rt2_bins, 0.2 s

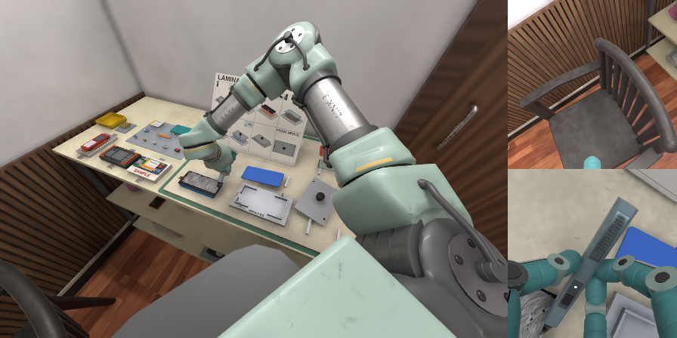R 544 -229 93, 36 -43 -83, -82 -57 -5, 9, tips 0 -19 146, 6 7 143, -6 7 143. L 353 489 335, 79 20 -58, 35 -92 16, 142, tips 0 82 147, 71 -41 147, -71 -41 147. Base. Head -33 47. Camera 93 -44 577, 57 -38 -73, -55 -83 0

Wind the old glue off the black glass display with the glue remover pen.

0 131 130 128 128 128 128 255 128 128 128 128 128 128 128 128 128 128 128 128 128 128 128 0 128 128 128 128 128 128 128 128 128 128 128 128 128 128
